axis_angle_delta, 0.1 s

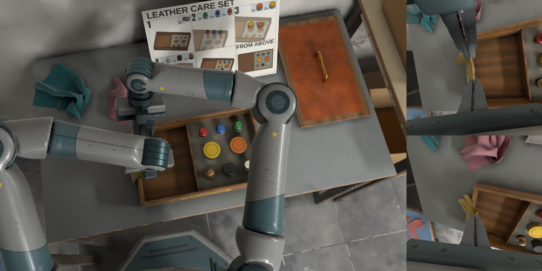R 509 -1 134, -34 20 -92, 3 -98 -22, 3. L 426 1 119, 13 22 -97, 3 -98 -22, 4. Base. Camera 145 -124 1264, 29 -6 -95, -17 -99 1

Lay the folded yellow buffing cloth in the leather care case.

right position: 0.0 -3.3 -1.7; rotation: 1.00 0.04 0.00 5.1; gripper: 0.0
left position: -0.1 -3.1 -1.7; rotation: 1.00 -0.05 0.00 5.1; gripper: 0.1
base: 0.0 0.0 0.0
